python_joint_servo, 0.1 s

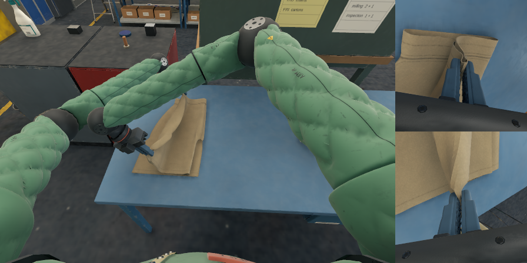R joints 90 -6 -114 99 95 -97 107, 527 189 919, -2 -53 -85, -4 -85 53, 4. L joints 60 26 -64 68 88 -73 29, 945 78 875, -2 -53 -85, -4 -85 53, 6. Torso joints 766. Base. Head 0 50. Camera 144 5 1520, 63 0 -77, 0 -100 0
right.servo_j([1.579, -0.099, -1.986, 1.728, 1.663, -1.689, 1.861])
right.gripper.move(0.004)
left.servo_j([1.054, 0.453, -1.124, 1.181, 1.541, -1.269, 0.500])
left.gripper.move(0.006)
torso.move(0.766)
base.move(0.000, 0.000, 0.000)
head.move(0.001, 0.872)

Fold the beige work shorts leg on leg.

right.servo_j([1.605, -0.037, -1.967, 1.806, 1.663, -1.681, 1.871])
right.gripper.move(0.005)
left.servo_j([1.075, 0.436, -1.140, 1.189, 1.515, -1.287, 0.542])
left.gripper.move(0.004)
